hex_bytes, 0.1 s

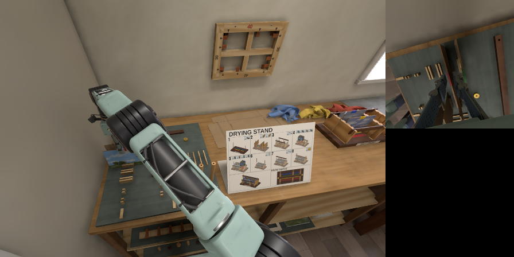R -339 601 530, 1 100 -6, -18 6 98, 20. Base. Camera 746, 0 67 75, 100 0 0

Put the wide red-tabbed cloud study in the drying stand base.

8017FF808800800800FFF800800800
